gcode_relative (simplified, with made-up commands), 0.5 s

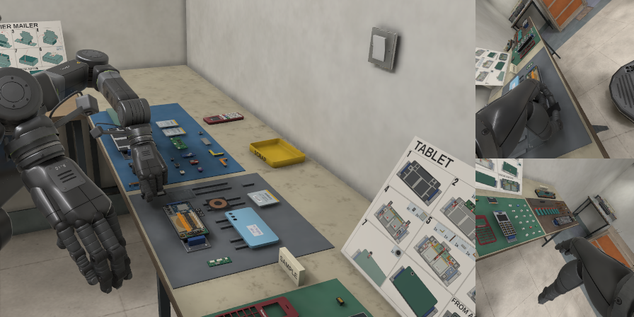R 430 -324 254, 0 0 -100, 88 -48 0, 96, tips 15 -12 123, 21 106 124, 4 106 125, -13 107 122, -28 104 102. L 332 234 24, 4 5 -100, -52 86 2, 5, tips 18 -32 107, 18 -61 108, 6 -44 66, -10 -41 59, -22 -41 53. Base. Camera 675 -837 647, -10 90 -42, 99 11 2

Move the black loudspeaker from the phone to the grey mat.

T1 G91 G1 X0.5 Y-0.2 Z-0.2
T2 G91 G1 X-4.3 Y5.3 Z-21.0 A0.0 B0.0 C0.0 S0.0
T2 M100 (middle) 0.0 -0.1 -1.1
T2 M100 (ring) 0.0 -0.9 -0.9
